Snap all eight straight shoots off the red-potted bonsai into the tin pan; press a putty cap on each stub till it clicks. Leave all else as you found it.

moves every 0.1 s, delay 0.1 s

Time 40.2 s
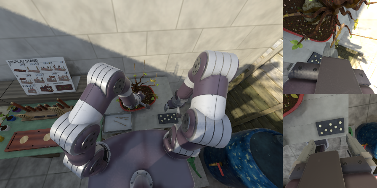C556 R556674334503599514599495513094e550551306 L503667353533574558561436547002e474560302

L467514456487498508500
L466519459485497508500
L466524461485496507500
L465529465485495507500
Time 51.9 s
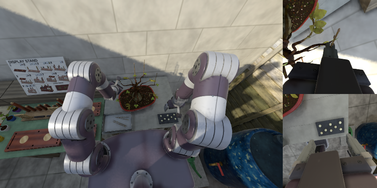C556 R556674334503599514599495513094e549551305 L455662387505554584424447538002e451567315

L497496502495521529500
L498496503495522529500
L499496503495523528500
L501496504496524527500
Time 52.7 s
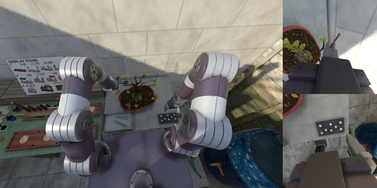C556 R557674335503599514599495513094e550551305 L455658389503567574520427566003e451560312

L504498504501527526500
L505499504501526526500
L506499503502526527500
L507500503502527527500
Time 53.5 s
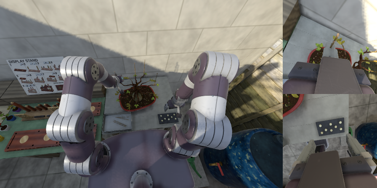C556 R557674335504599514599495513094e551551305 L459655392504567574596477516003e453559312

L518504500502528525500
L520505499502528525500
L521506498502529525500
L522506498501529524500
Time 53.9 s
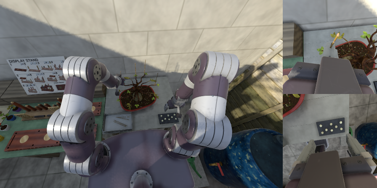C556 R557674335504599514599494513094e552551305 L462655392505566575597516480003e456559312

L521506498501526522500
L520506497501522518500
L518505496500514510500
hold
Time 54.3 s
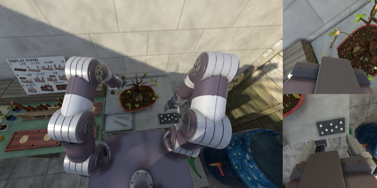C556 R558674334504599514599494513094e553551305 L465656391506566575574547452003e458560311

hold
hold
L510503496498498494500
L508502497498493489500
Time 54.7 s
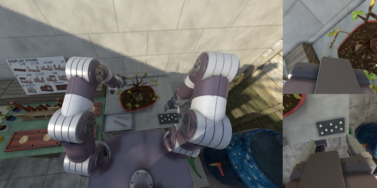C556 R558674334504599514599494513094e552551305 L466656391507566575571550450002e458560311

L507502497497490487500
L506502497497489487500
L505501497498489487500
L503501497498489486500
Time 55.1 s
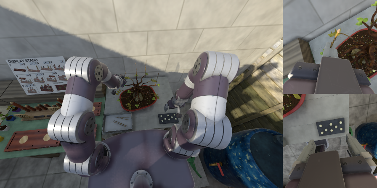C556 R557674334504599514599494513094e552551305 L465656391507566575584537460002e457560311

L501499499498489487500
L495498500499489488500
L493498500499488488500
L492498500499488488500
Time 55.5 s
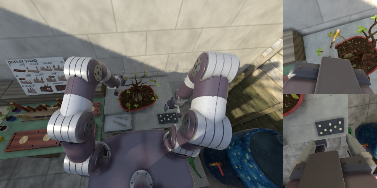C556 R556674334503599514599495513094e549551305 L463656391507566574594520473002e454560311

L494498500499488488500
L495498500499489488500
L496498500497493486500
L496499500496497483500
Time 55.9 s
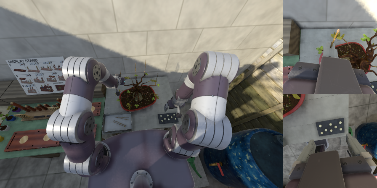C556 R557674334503599514599495513094e550551305 L461656392506567574599502490002e454560311

L495501500495499481500
L496503499495500481500
L496503499495500481500
L495503499495500481500
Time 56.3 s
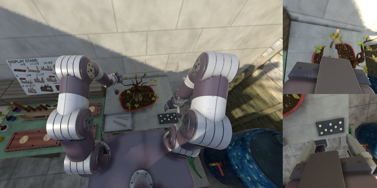C556 R556674334503599514599495513094e550551305 L460655392522568570597476493002e447559313

L494504499495500482500
L496502500495501481500
L497501499495501481500
L497501499495500481500
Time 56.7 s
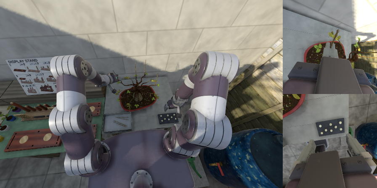C556 R557674334503599514599495513094e550551304 L459657392540565565587451496002e440562316

L497502499496500481500
L497502500496500481500
L497502500495500481500
L497502500495500481500
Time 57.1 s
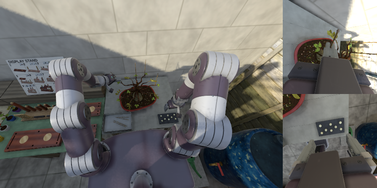C556 R557674334503599514599495513094e550551305 L457658393556556561571429500002e433568320

L498502499496500481500
L498502498496500481500
L498502499496499481500
L498502499496500481500
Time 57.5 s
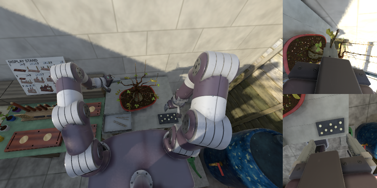C556 R557674334503599514599495513094e550551304 L456659393570544557549413506002e426577323

L499501500496500481500
L500501499495500481500
L500502499495499481500
L500502499496500483500
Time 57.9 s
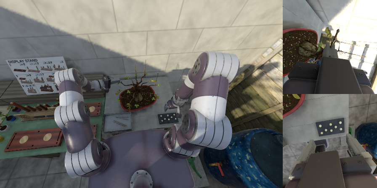C556 R557674334503599514599495513094e550551304 L456660393580527554524404513002e422587326

L500501499498500489500
hold
hold
hold
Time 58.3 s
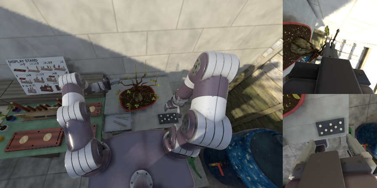C556 R557674334503599514599495513094e550551304 L456661393583516553508402517002e420594327

hold
hold
L501499500
hold
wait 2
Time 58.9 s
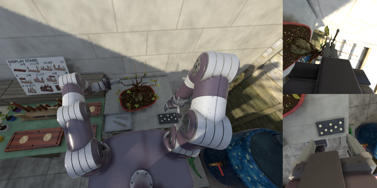C556 R557674334503599514599495513094e550551304 L456661393583516553508402517002e420594327

L495492495499494504500
L491487491497487508500
L493489483496485511500
L499495477496485511500
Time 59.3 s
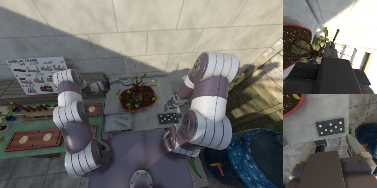C556 R557674334504599514599495513094e551551304 L454658391575523562513403520002e421587325

L502499475496485511500
L503500474495485511500
L503501473494485511500
L503501472493485511500
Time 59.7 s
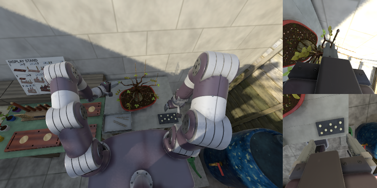C556 R557674334503599514599495513094e550551304 L454657381555537575522407530002e426572319

L503500472493485510500
L503500471492485509500
L502500470491485509500
L502501469490485509500
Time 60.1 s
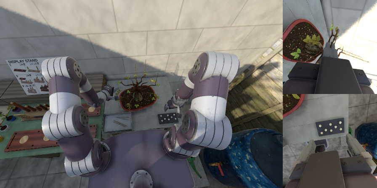C556 R557674334503599514599495513094e550551305 L455658370532551580526414544002e436562313

L503502467489486508500
L503505466489487508500
L504514464486491507500e525492485
Re501499504 L505525462484495506500e519500491
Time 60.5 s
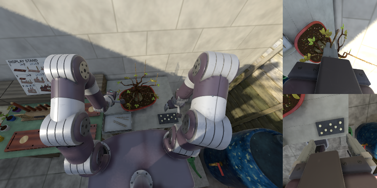C556 R557674334503599514599495513094e550551305 L455659356511565575525425561002e447554307

L506535462482501505500
L506539464481504505500
L506541465481506504500
L506540465482507504500
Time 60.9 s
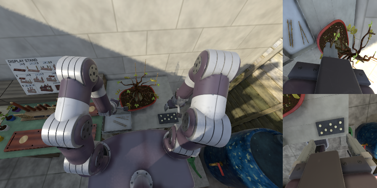C556 R557673334503599514599495513094e550550305 L458673341505582556532445577002e454556307

L506539465483508504500
L506539464483507503500
L506538465483507503500
L505538467483508504500
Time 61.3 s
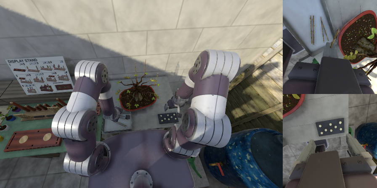C556 R557673334503599514599495513094e550550305 L460690327505594534543467584002e458566315

L504539474487507503500
L502537482492504501500
L501524490496502500500
hold
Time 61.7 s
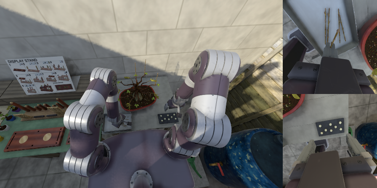C556 R557673334503599514599495513094e550550305 L462707318504598517550483585002e462581322

hold
hold
L499516500
L499531501500500501500
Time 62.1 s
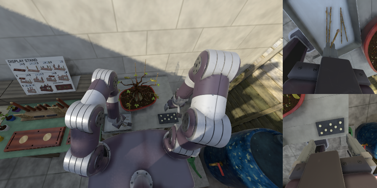C556 R557673334503599514599495513094e550550305 L462708318504598517551483585002e462583323

L500531501501501501500
L500521500501501500524
L500510498
hold
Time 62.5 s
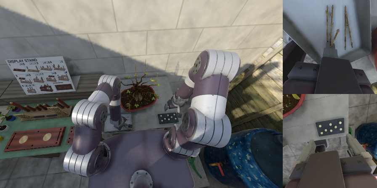C556 R557673334503599514599495513094e550550305 L462719318503598517552484584017e463596326

hold
L499496500
L500478501501501500500
L501458502501502500500
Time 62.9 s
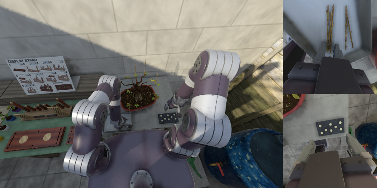C556 R557673334503599514599495513094e550550305 L462718318503598517552483584026e463596326

L503449504504507501503
L505451507507511501500
L507456510509514501500
L508460512509516502500
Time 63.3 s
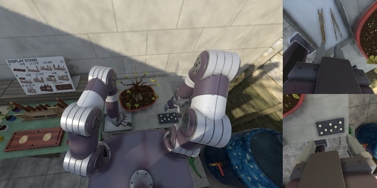C556 R557673334503599514599495513094e550550305 L464698321505597524561478576029e463577320

L508462513509516502500
L509463514510516502500
L509464515511516503500
L509465516511516503500
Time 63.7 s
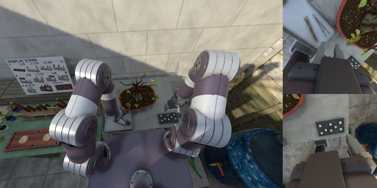C556 R557673334503599514599495513094e550550305 L467682327509593536577471557029e462562310

L509467518511515504500
L509468520511514504500
L510469522511514504500
L510470523511514505500
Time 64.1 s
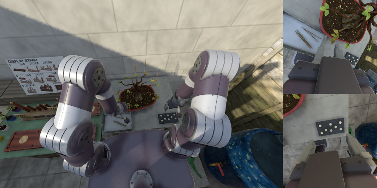C556 R557673334503599514599495513094e550550305 L471669335513587548588468534029e461551300

L510472525512514505500
L510473527512514505500
L510475529512513506500
L510476530513512507500
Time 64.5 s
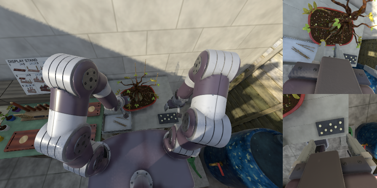C556 R557673334503599514599495513094e550550305 L476657345517579559595472510029e460546294

L511478532513512507500
L511479534513512507500
L511481536513511507500
L511482537513510508500
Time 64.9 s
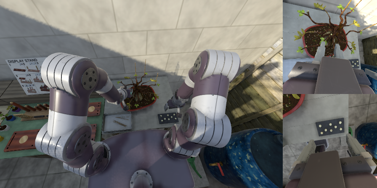C556 R557673334503599514599495513094e550550305 L480649359521569569598482489029e460545294

L512483538514510508500
L512484537513510508500
L511487536512507506500
L509490533510504503500
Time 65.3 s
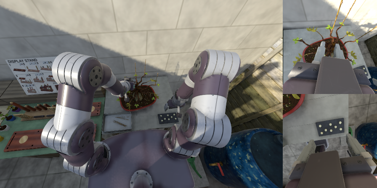C556 R557673334503599514599495513094e550550305 L486642375524558578596497473029e462548298

L505495520506502501500
L501498507
hold
hold
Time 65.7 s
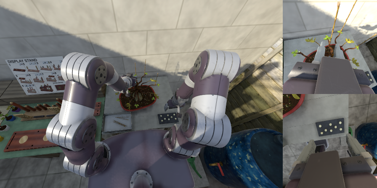C556 R557673334503599514599495513094e550550305 L488640383525553581595501470029e463551302

hold
hold
hold
L499499498
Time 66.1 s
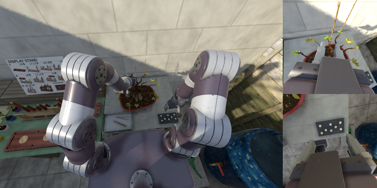C556 R557673334503599514599495513094e550550305 L488640383525553581596501470029e463551302

hold
L499499498
hold
hold
L505501514
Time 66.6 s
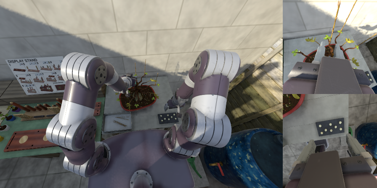C556 R557673334503599514599495513094e550550305 L488640383525553581596501470029e463551302

L510502527501500500489
L510502528
L507501521
L503499511
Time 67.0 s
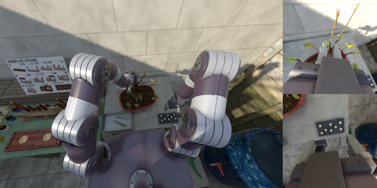C556 R557673334503599514599495513094e550550305 L491641391525553581596501471018e464555307

hold
hold
L499499498500500500482
hold
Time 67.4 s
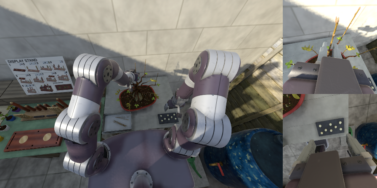C556 R557673334503599514599495513094e550550305 L492641394525553581596501471018e465556308

L499499500500499499500
L497499500500496493500
L496499500500493487500
L495500500499491483500
